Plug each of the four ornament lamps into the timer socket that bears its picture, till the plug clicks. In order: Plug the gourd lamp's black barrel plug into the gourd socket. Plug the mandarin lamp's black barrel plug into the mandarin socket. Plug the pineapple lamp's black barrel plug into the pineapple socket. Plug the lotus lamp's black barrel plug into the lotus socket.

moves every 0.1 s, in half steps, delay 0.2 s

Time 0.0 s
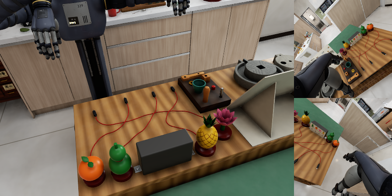C539 R412586431500600500521500402096t515488623i521606624m504606625r487607622l472604602e331568457 L520572479500600500479500598096t515512623i521394624m504394625r487393622l472396602e537575561

hold
B505500497
B516500488
B531499477
R499506488 L498504486 B544499467
R496508485 B553498462
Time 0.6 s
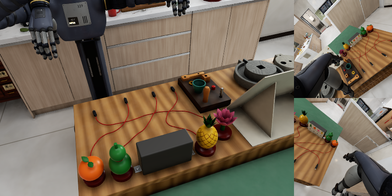C539 R410585428500600499519499402096t515488623i521606624m504606625r487607622l472604602e331568455 L519572474500600499481501598096t515512623i521394624m504394625r487393622l472396602e537575556

B556498460
B554498461
B547499467
B535499475
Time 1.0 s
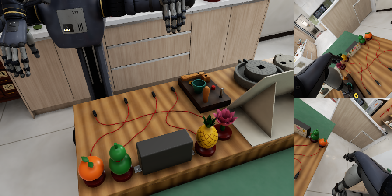C539 R397586402500600500507500400096t515488623i521606624m504606625r487607622l472604602e322568442 L511573435500600500493500600096t515512623i521394624m504394625r487393622l472396602e538575519

B520500485
R503496508 L504496511
hold
hold
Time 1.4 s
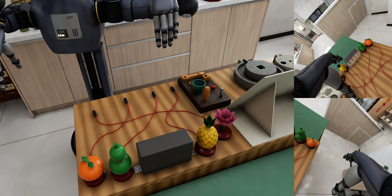C539 R388586389500600501501501400096t515488623i521606624m504606625r487607622l472604602e315568432 L504573414500600501499499600096t515512623i521394624m504394625r487393622l472396602e537575492

R501498503 L499500502
hold
hold
hold
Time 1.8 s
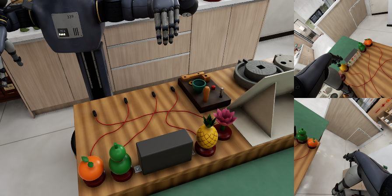C539 R389585391500600500501500400096t515488623i521606624m504606625r487607622l472604602e315568432 L505572416500600500499500600096t515512623i521394624m504394625r487393622l472396602e537575493

hold
hold
hold
L498506499501502498500t500493501i500507501m500508500r500508500l500505503
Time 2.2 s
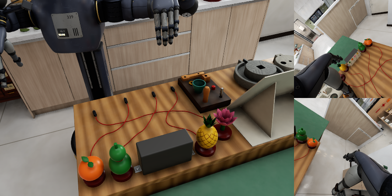C539 R389585391500600500501500400096t515488623i521606624m504606625r487607622l472604602e315568432 L505572416500600500499500600096t515512623i521394624m504394625r487393622l472396602e537575493

R498500499e494490504 L499512502504508497500t500489501i500512501m500512500r500512500l500509505
R496500500e490482506 L498528504507516495500t500488501i500513501m500512500r500512500l500509504
R491498500e487486507 L498544508511526492500t500488500i500511500m500512500r500512500l501510504
R490500497e490490506 L496562512516538490500t500488500i500511500m500512500r500512500l501508503
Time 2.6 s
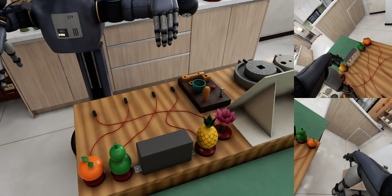C539 R388586390500600500501500400096t515488623i521606624m504606625r487607622l472604602e315567432 L504574416502600502503498600085t515503624i521404626m504403625r488403622l472402606e537575493

R490500497e491496504 L496578513518546491500t500488500i500511500m500512500r500512500l500513502
R488500496 L496588518517550493500t500488500i500511500m500512500r500512500l500514501
R488500496 L496592527516554495500t500489500i500512500m500512500r500512500
R487500496 L495592533516554499500t500490500i500511500m500511500r500511500l500509499
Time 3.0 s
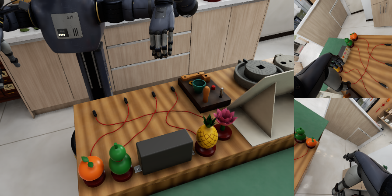C539 R386586390500600500501500400096t515488623i521606624m504606625r487607622l472604602e312565434 L504589419511599512532485594056t515489624i521418626m504418625r488417622l473417610e538577497

R486500497 L494590535513552504500t500492500i500506500m500505500r500505500l500503500
R488500496 L493588537510550507500t500498500i500503500m500503500r500503500l500504500
R488500496 L494586539506548510500
R488500496 L492582543504546515500t500495499i500504499m500503499
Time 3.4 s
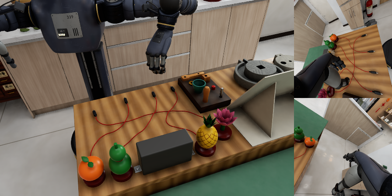C539 R383586389500600500501500400096t515488623i521606624m504606625r487607622l472604602e310566435 L503609426516597517566477572033t515477624i521430626m504429625r488429622l472426609e539577504

R487498498 L491578545501542516500t500498500i500501500m500501500
R490498497 L489572544498536517500t500494499i500503499m500502500
R490500497 L488566543497532519500t500501500i500498500m500499500
R492500498 L489556539496526516500
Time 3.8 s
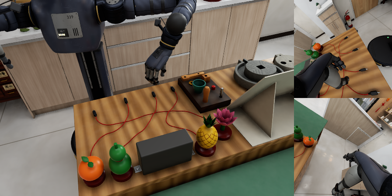C539 R381585388500600500501500400096t515488623i521606624m504606625r487607622l472604602e308566435 L501627436511598515588483545029t515475624i521432625m504431625r488430622l472428609e539575512

R494500499 L490544533496520513500m500499500
R494500499 L491534527496514512500
L494526521496510509500
R496500498 L496518513496508507500
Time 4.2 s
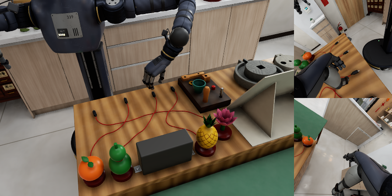C539 R380586388500600500501500400096t515488623i521606624m504606625r487607622l472604602e307566436 L498639443502599511596495529030t515476624i521431625m504431625r488430622l472428609e538573516

L498510508
L498504504
hold
hold
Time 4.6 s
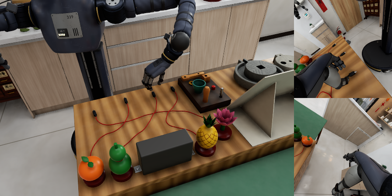C539 R379586387500600500501500400096t515488623i521606624m504606625r487607622l472604602e307566436 L497642446498600509597500525030t515476624i521431625m504431625r488430622l472428609e538572518

L499516502
L498536504
L496548503
L496550504
L496542503
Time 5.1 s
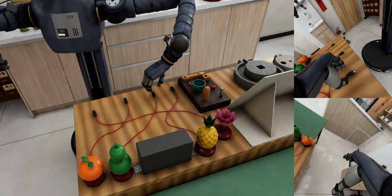C539 R379586387500600500501500400096t515488623i521606624m504606625r487607622l472604602e307566436 L497646446498600509597499525030t515476624i521431625m504431625r488430622l472428609e538573517

L499532502
L499522502
L499512502
L500506500
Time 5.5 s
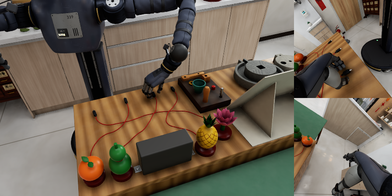C539 R379586387500600500501500400096t515488623i521606624m504606625r487607622l472604602e307566436 L496655447498600509597500525030t515476624i521431625m504431625r488430622l472428609e539574515

hold
L502504501500500500500
Lm500499501
hold
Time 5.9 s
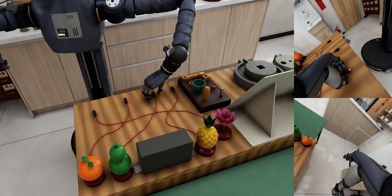C539 R379585388500600500501500400096t515488623i521606624m504606625r487607622l472604602e307566436 L496656447498600508597500525030t515476624i521431625m504431624r488430622l472428609e539575514

L502502501t500497500i500503500m500502501r500504500l500504500
L502500501t500496500i500504500m500503501r500505500l500505500
L502498501i500504500r500505500l500505500
Lt500497500i500504500m500504500r500505500l500505500
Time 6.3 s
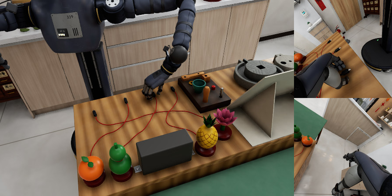C539 R379586387500600500501500400096t515488623i521606624m504606625r487607622l472604602e307566436 L496656447498600508597500525028t515474624i521432625m504432625r488432622l472430609e539575514

Lt500497500i500504500m500505500r500505500l500505500
Lt500497500i500504500m500505500r500505500l500506500
Lt500497500i500504500m500505500r500505500l500506500
Lt500497500i500504500m500505500r500505500l500506500
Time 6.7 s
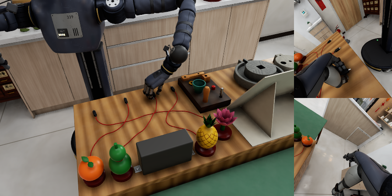C539 R379586387500600500501500400096t515488623i521606624m504606625r487607622l472604602e307566436 L496656447498600508597500525019t515470624i521437625m504437625r488438622l472437609e539575514

Lt500497500i500504500m500505500r500505500l500506500
Lt500496500i500505500m500505500r500505500l500506500
Lt500501500i500505500m499500500r500505500
Lt500496499i500502499m500501499r500502500l501500500
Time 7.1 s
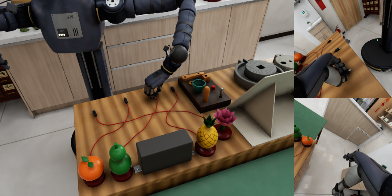C539 R379586387500600500501500400096t515488623i521606624m504606625r487607622l472604602e307566436 L496656447498600508597500525011t515468624i521442625m504442625r488445622l472444610e539575514

Lt501487496i500505497m500503498
Lt502478492i499508496m500505497
Lt502479492i499510496
Li499511496m500507497r500501500l500501500
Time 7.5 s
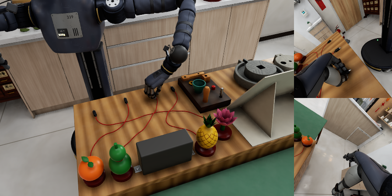C539 R379586387500600500501500400096t515488623i521606624m504606625r487607622l472604602e307566436 L496656447498600508597500525009t516466624i521443625m504443625r488447622l473446610e539575514

Lt501482494i500512496
hold
hold
hold
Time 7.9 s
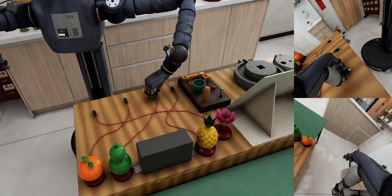C539 R379586387500600500501500400096t515488623i521606624m504606625r487607622l472604602e307566436 L496656447498600508597500525008t516465624i521442625m503443625r488448622l473446610e539575514

L500494500
L499486497
L503474490500490500500
L504466482500478500500
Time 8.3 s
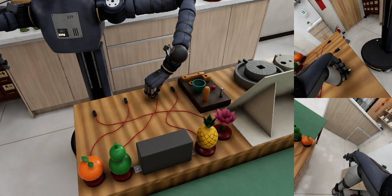C539 R379586387500600500501500400096t515488623i521606624m504606625r487607622l472604602e307566436 L496655447498600509597500525008t516465624i522442625m503443625r488448622l473446610e539574514

L508464466500458500500e499496520
L512464448500438500500
L514472436500424500500
L517480430500418500500
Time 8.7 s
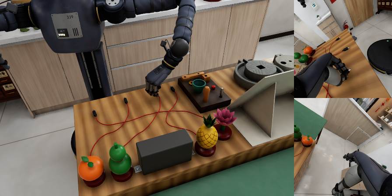C539 R379586387500600500501500400096t515488623i521606624m504606625r487607622l472604602e307566436 L498648441496600508588500547008t516465624i522442625m503443625r488448622l473446610e538573517

L516488432500420500500
L514492436498426499500
L512496439498430499500
L512498441500432500500
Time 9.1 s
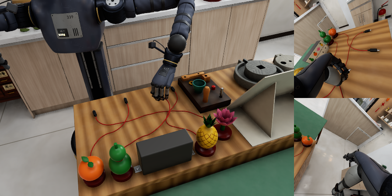C539 R379586387500600500501500400096t515488623i521606624m504606625r487607622l472604602e307566436 L501644426492600505547499588008t516465624i522442625m503442625r488448622l473446610e538572518

L512500441500432500500
L514502436498428499500
L514504431499422497500
L515504434499416497500
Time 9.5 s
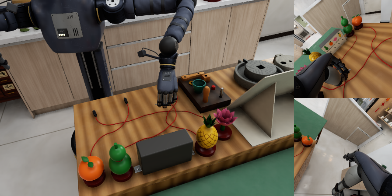C539 R379586387500600500501500400096t515488623i521606624m504606625r487607622l472604602e307566436 L504644413490600501498499600008t516465624i522442625m503442625r488448622l473446610e539576511

L513504442499412497500
L510504453499416497500e478542411
L507506463501426498500e474536418
L504504473501444498500
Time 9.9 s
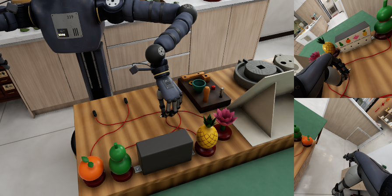C539 R379586387500600500501500400096t515488623i521606624m504606625r487607622l472604602e307566436 L507645400492600495440500580008t516465624i522442625m503442625r488448622l473446610e537586495

L503504486501464498500
L501500494501482498500
L500500500
L499500502500498500500
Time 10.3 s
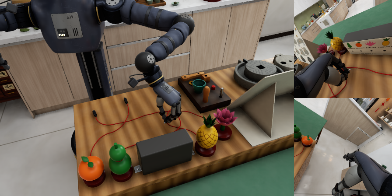C539 R379586387500600500501500400096t515488623i521606624m504606625r487607622l472604602e307566436 L508645394495600492415500553008t516465624i522442625m503442625r488448622l473446610e532592481

hold
L500500500
hold
L503502495500484500500
L504506487500462500500
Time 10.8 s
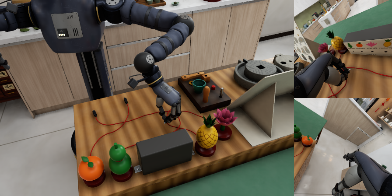C539 R379586387500600500501500400096t515488623i521606624m504606625r487607622l472604602e307566436 L508645395495600492414500552008t516465624i522442625m503442625r488448622l473446610e532593480

L504510473500444500500i499513495m501507497
L508514462500432500500
L508514457501426498500
L510510458501426498500e434518418
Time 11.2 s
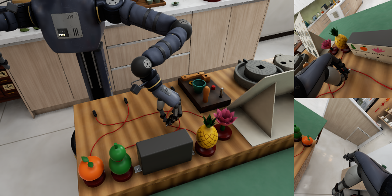C539 R379585388500600500501500400096t515488623i521606624m504606625r487607622l472604602e307566436 L509647392497600491404500529008t516465624i522442625m503442625r488448622l473446610e528596473

L507506468500444500500e449506441
L505502480500468500500
L504500491499486497500
hold
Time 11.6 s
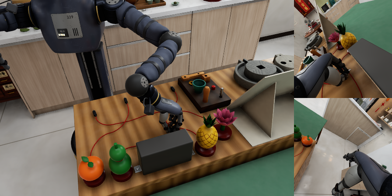C539 R379586387500600500501500400096t515488623i521606624m504606625r487607622l472604602e307566436 L511649383501600492402500478008t515465624i522443625m504442625r488448622l473446610e515601456

L500500500500500500500
hold
hold
L503500495
L504500487500498500500
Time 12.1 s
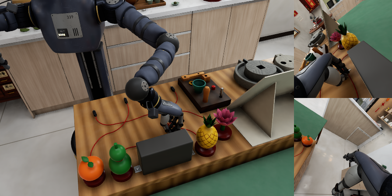C539 R379586387500600500501500400096t515488623i521606624m504606625r487607622l472604602e307566436 L512649382503600492404500472008t515465624i522443625m504442625r488448622l473446610e513601454

L505500480
L506500479500498500500
L506500483
L504500488
